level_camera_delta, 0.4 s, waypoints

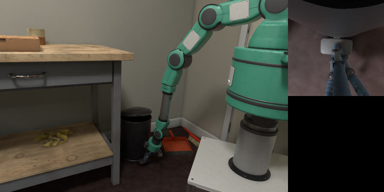R 58 904 1307, -31 91 26, 21 -20 96, 2. Camera 958, 1 30 96, 100 -5 0

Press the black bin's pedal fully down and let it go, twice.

R500529500500500500498
